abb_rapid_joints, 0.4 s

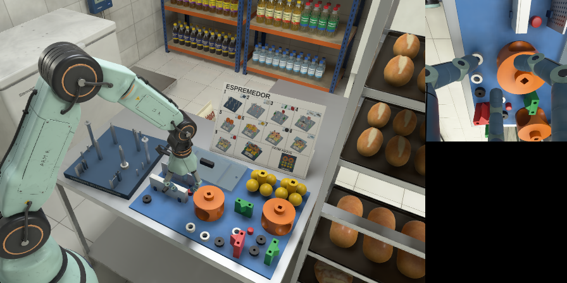R joints 25 22 113 7 38 3, 395 -187 164, 1 1 -100, 83 -55 0, 48, tips 0 -32 146, 28 16 146, -27 16 146. Torso joints 273. Base. Camera -246 -610 1022, 67 33 -66, 45 -89 1
MoveAbsJ [25.0,22.3,112.7,6.8,37.6,3.5], vmax, fine, tool0;
g_MoveTo 47.8;
Set_thumb [0.0,-32.3,146.1];
Set_index [27.7,15.8,146.5];
Set_middle [-27.3,15.8,146.1];
Set_torso [273.3];
Set_base [0.0,0.0,0.0];

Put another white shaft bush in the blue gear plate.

MoveAbsJ [24.8,22.1,112.9,6.6,37.5,3.8], vmax, fine, tool0;
g_MoveTo 47.7;
Set_index [27.3,16.2,146.4];
Set_middle [-27.4,15.9,146.0];
Set_base [19.4,-30.1,-2.9];
